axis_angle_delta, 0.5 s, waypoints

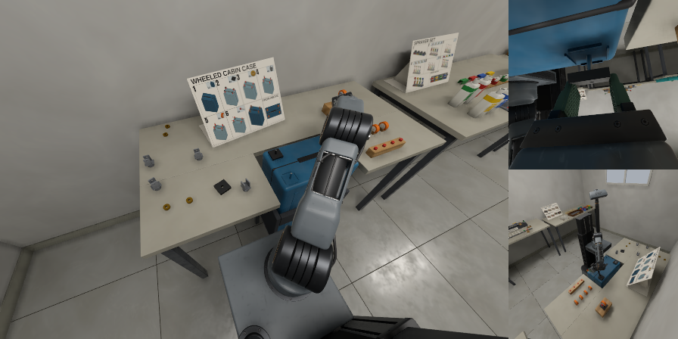R 334 -417 84, -70 1 -71, 0 -100 -1, 49. Base. Head -22 52. Camera 10 138 612, 57 -23 -79, -38 -93 0

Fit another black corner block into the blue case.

position: 0.0 0.0 -2.9; gripper: 3.9
base: 0.0 0.0 0.0
